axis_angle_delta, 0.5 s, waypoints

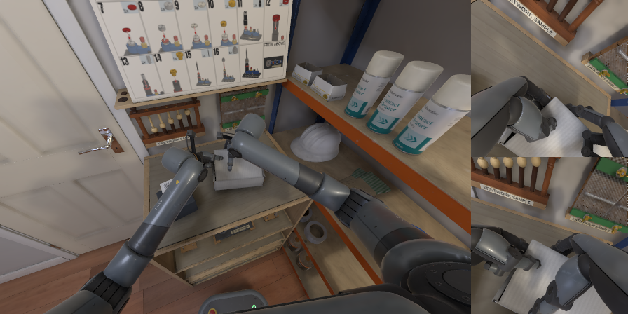R 596 -38 141, -19 26 -95, 98 1 -19, 95, tips 17 -10 123, 29 101 125, 6 102 124, -13 40 66. L 607 -1 140, 25 -88 -41, -61 -47 64, 1, tips 16 -42 121, 25 -60 123, 6 -58 123, -14 -43 57. Base. Head -7 47. Camera 130 -9 652, 68 -8 -73, -12 -99 0

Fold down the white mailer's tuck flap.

right position: -0.3 0.2 0.0; rotation: 0.09 0.99 0.14 1.5; gripper: 7.8; thumb: 0.0 0.0 0.0; index: -0.1 -0.6 0.2; middle: 0.0 -0.8 0.1; ring: 0.0 0.0 0.1
left position: 0.2 -0.1 -0.2; rotation: 0.43 0.90 0.11 0.6; gripper: 0.0; thumb: -0.1 -1.6 -0.6; index: -0.1 1.3 -0.6; middle: 0.0 1.3 -0.8; ring: 0.0 0.0 0.0
base: 0.0 0.0 0.0
